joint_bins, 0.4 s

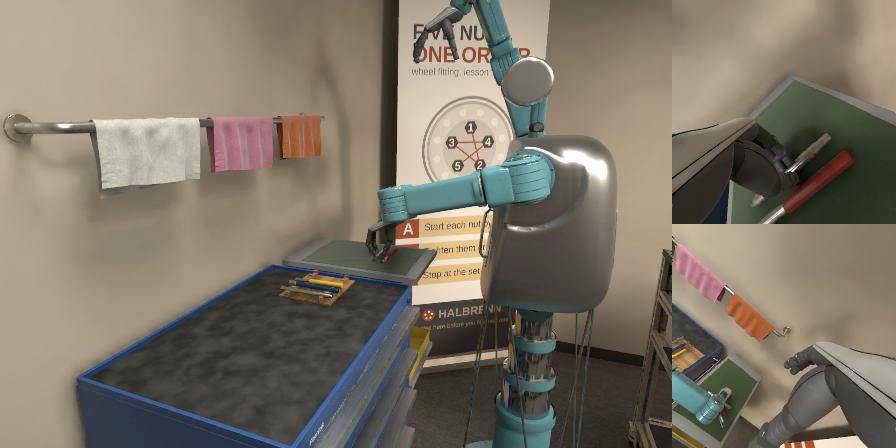R joints 162 7 -87 47 -70 115 -135, 338 -78 1595, 0 0 -100, 100 0 0, 96, tips 15 -12 123, 21 106 124, 4 106 125. L joints 80 4 -95 88 38 -83 92, 493 -50 979, 0 0 -100, -100 -4 0, 9, tips 15 -35 124, 20 -59 125, 5 -59 125. Torso joints 390. Base. Camera -27 1288 1439, 44 -86 -24, -89 -46 -1

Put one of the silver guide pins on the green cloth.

128 128 128 128 128 128 128 255 128 128 128 128 128 128 128 128 128 127 128 127 127 127 129 128 0 128 128 128 128 128 128 128 128 128 128 128 128 128
